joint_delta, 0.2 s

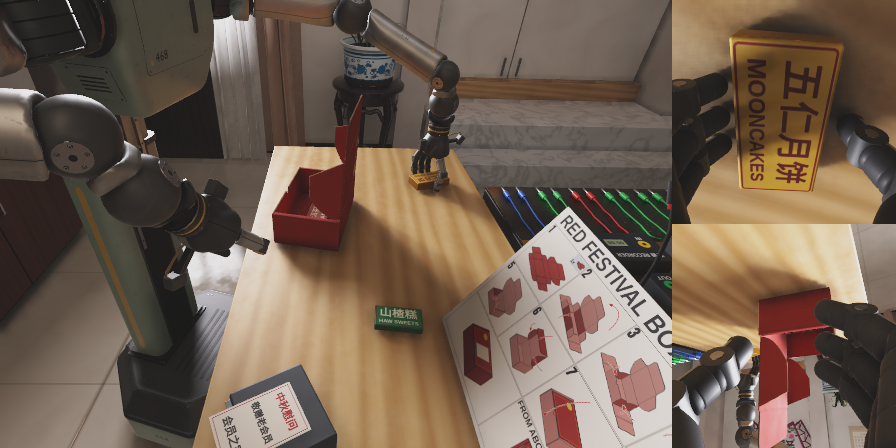R joints 99 93 -110 129 -53 21 -43, 373 -263 192, 9 64 -76, -99 13 0, 42, tips 0 -31 145, 23 28 147, 0 29 146, -23 28 147. L joints 85 29 -124 47 -59 20 -121, 649 379 18, 0 0 -100, 57 -82 0, 73, tips 0 46 145, 23 -44 146, 0 -44 146, -23 -44 146. Torso joints 737. Base. Camera 640 -702 586, -20 79 -58, 96 27 3

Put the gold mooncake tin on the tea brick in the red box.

R500500500500500500500499t500501500i500500500m500499500r500499500 L500501500501500499500492t500497500i500504500m500504500r500504500 B500500500
